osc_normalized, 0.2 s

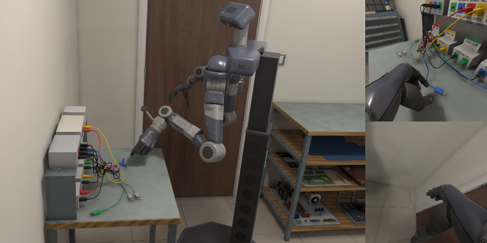R 390 -279 133, 0 0 -100, 100 0 0, 96, tips 15 -12 123, 21 106 124, 4 106 125, -13 107 122, -28 104 102. L 411 329 66, 56 14 -82, 22 -98 -1, 9, tips 15 -30 124, 15 -65 125, 6 -43 74, -10 -40 66, -22 -40 59. Base. Camera -224 1760 834, 26 -90 -36, -95 -30 8

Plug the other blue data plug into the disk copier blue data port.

[0.000, 0.000, 0.000, 0.000, 0.000, 0.000, -1.00, 0.000, 0.000, 0.000, 0.000, 0.000, 0.000, 0.000, 0.000, 0.000, 0.000, 0.000, 0.000, 0.000, 0.000, 0.000, -0.043, 0.030, 0.023, -0.009, -0.009, -0.224, 0.81, 0.000, 0.000, 0.000, 0.000, 0.000, 0.000, 0.000, 0.000, 0.000, 0.000, 0.000, 0.000, 0.000, 0.000, 0.000, 0.000, 0.000, 0.000]
